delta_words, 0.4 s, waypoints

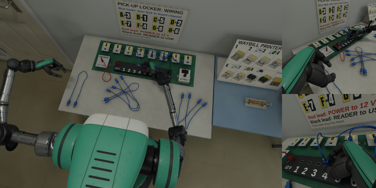R 2 1012 534, -78 59 19, 21 -5 98, 3, tips 17 36 123, 15 64 126, 7 45 62, -10 43 56, -22 42 51. L -457 847 411, 54 79 -29, -53 6 -84, 9, tips 15 -29 124, 15 -64 126, 7 -43 74, -10 -40 66, -21 -39 59. Base. Camera 1061, 0 95 32, 100 0 0

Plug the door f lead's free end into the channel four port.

R right 50 up 59 near 22 tipaway 2 ccw 2 tipright 5 open 4t500495500i500501500m500499503r500499502l500500501 L right 1 up 1 ccw 1 open 1t500500500i501499500m500500500r500500500l501500500 B500500499
